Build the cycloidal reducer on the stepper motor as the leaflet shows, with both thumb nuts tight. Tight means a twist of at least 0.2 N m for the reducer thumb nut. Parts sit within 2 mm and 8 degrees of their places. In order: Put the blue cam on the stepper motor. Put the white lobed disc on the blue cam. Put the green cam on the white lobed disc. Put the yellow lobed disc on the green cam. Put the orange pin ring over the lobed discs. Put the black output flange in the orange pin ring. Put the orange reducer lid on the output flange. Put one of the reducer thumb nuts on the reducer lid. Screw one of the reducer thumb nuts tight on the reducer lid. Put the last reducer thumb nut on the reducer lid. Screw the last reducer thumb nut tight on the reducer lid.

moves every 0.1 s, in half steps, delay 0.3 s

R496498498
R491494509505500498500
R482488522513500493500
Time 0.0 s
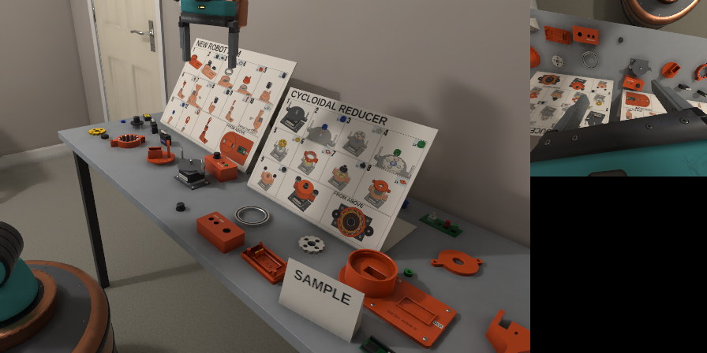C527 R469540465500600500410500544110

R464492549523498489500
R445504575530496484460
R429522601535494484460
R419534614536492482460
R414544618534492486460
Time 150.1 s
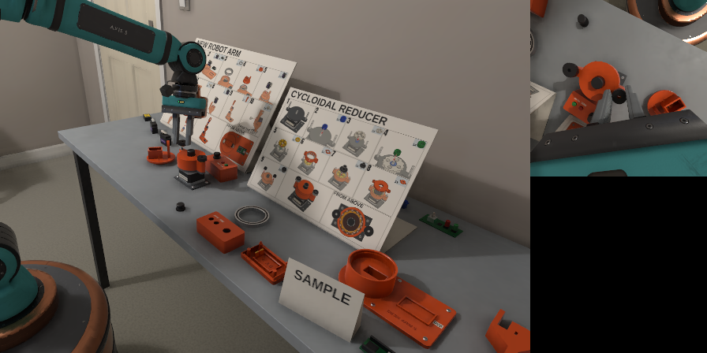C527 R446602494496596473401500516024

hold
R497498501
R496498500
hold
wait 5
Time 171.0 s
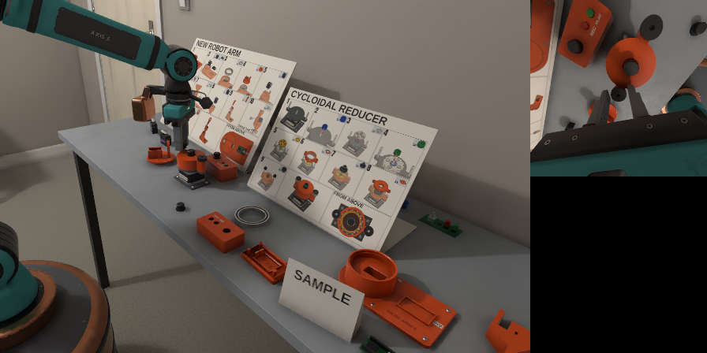C527 R445605496500600500482500402025

R498496499500546500500
R498496499500590500500
R498496499500626500500
R498496499500640500500
R498496499500646500500
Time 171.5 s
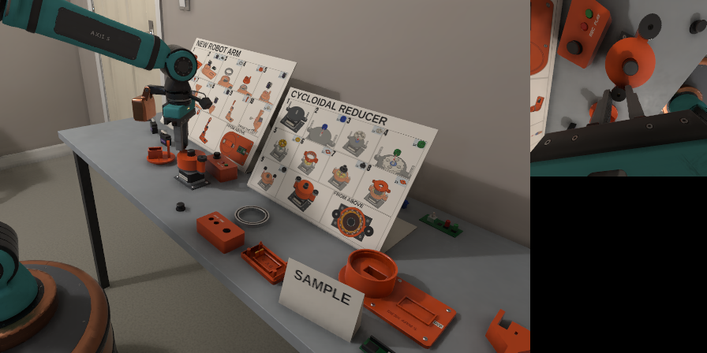C527 R445605496500600500476500403024

R498496499500646500500
R498496499500648500500
R498496499500648500500
R498496499500648500500
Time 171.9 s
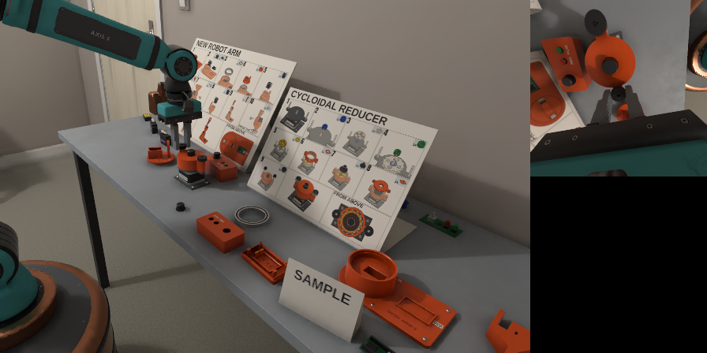C527 R445605496500600500418500443024

R498496499500648500500
R498496499500648500500
R498496499500648500500
R498496499500648500500
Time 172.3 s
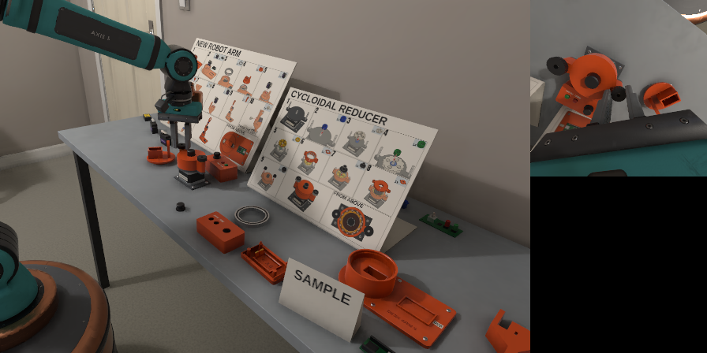C527 R445605496500600500402500521024

R498496499500648500500
R498496499500648500500
R498496499500648500500
R498496499500646500500
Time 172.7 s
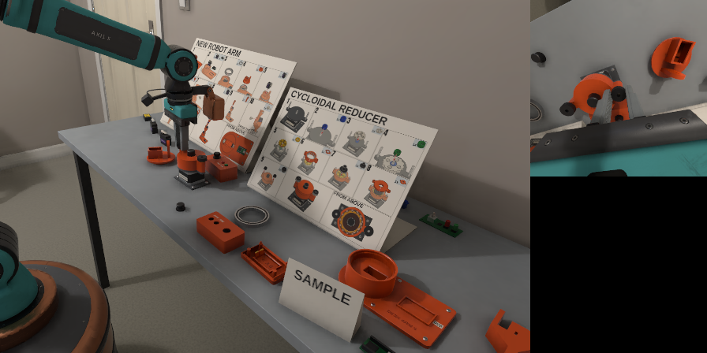C527 R445605496500600500449500586024

R498496499500646500500
R498496499500648500500
R498496499500648500500
R499496497500648500500
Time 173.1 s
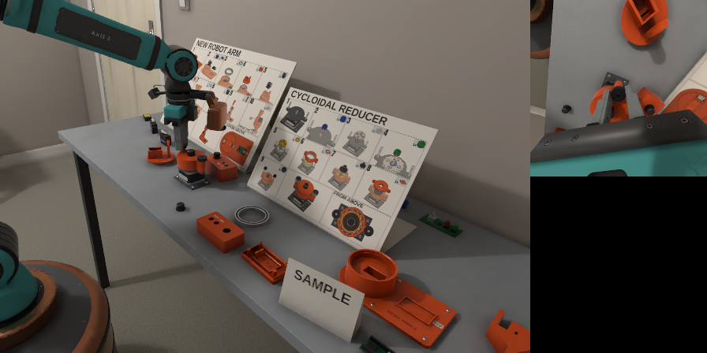C527 R445605496500600500529500596024

R499496497500648500500
R499496497500648500500
R498496499499648502500
R498496499499648502500
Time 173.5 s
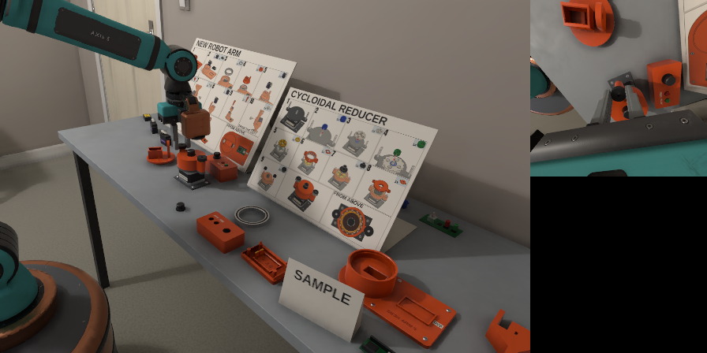C527 R445605496500600500590500544024

R498496499499640502500
R498496499500602500500
R498496499500558500510
R498496499500522500509
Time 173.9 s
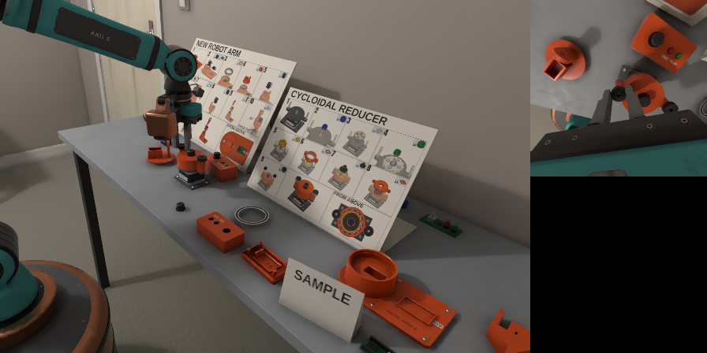C527 R445605496500600500593500464024

hold
hold
hold
hold
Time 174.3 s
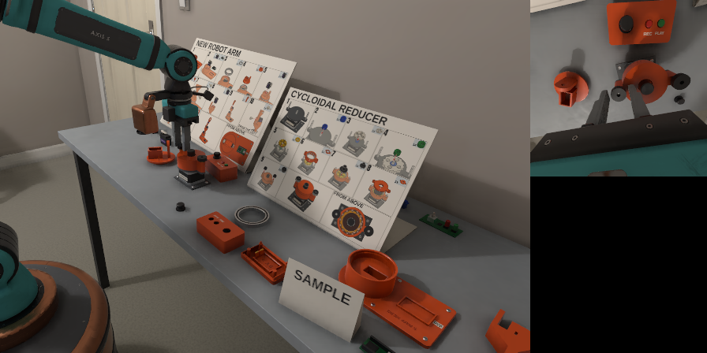C527 R445605496500600500569500427033

R498496499500454500500
R498496499500408500500
R498496499500370500500
R498498499500358500500
R498498499500354500500
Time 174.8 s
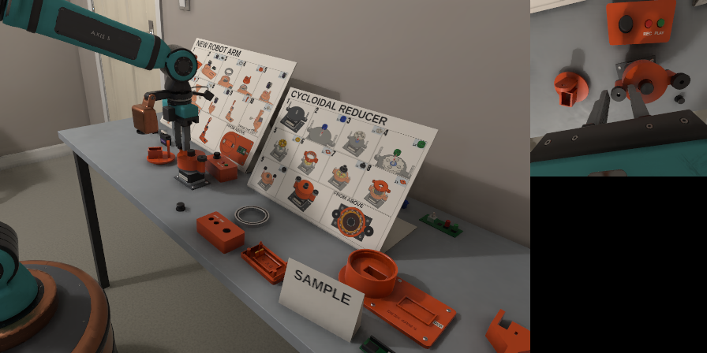C527 R445605496500600500571500430033

R498498499500352500500
R496498498500352500500
R496498498501352498500
R496498498501352498500
